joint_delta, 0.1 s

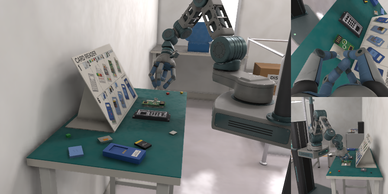R joints 33 -6 29 115 -43 51 -8, 496 -55 83, -13 55 -83, 98 22 -1, 29, tips 0 -24 158, 29 0 157, 0 24 158, 23 0 124. Torso joints 572. Base. Camera -95 1029 429, 50 -81 -32, -84 -54 3

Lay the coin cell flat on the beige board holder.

R496501535507515451486500t500500500i500500501m500500500r501500494 B500500500
